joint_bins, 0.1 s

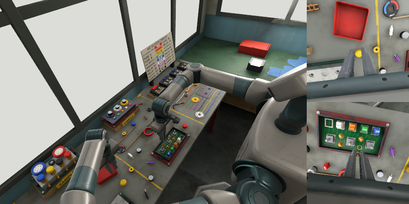R joints 84 14 -88 108 -96 93 -87, 507 28 85, 0 -1 -100, -1 100 -1, 10. L joints 103 52 -110 103 -84 79 49, 598 329 113, 0 0 -100, 0 -100 0, 20. Torso joints 717. Camera 166 483 907, 47 -56 -69, -80 -59 -7

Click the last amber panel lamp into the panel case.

127 128 127 128 126 127 128 1 128 128 128 128 128 128 128 40 128
